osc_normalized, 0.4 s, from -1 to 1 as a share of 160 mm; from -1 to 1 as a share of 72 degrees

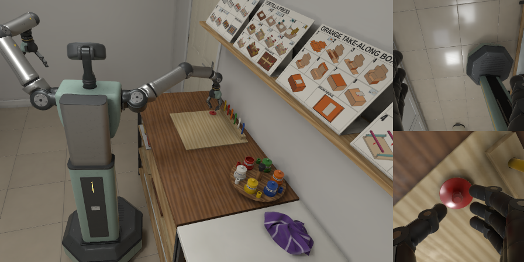R 445 -784 70, -3 -5 -100, -42 -91 6, 28, tips 0 -24 145, 23 22 147, 0 22 146, -23 21 146. L 490 413 319, 0 0 -100, 0 -100 0, 126, tips 0 76 145, 23 -74 147, 0 -74 147, -23 -74 147. Base. Camera -1278 -278 1104, 79 -18 -58, -14 -98 12

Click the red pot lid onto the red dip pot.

[0.002, 0.007, -0.184, -0.005, 0.003, 0.001, 0.75, 0.000, 0.034, 0.000, 0.000, -0.041, 0.000, 0.000, -0.039, 0.000, 0.000, -0.036, 0.000, 0.000, 0.000, 0.000, 0.000, 0.000, 0.000, -1.00, 0.000, 0.000, 0.000, 0.000, 0.000, 0.000, 0.000, 0.000, 0.000, 0.000, 0.000, 0.000, 0.000, 0.000, 0.000]
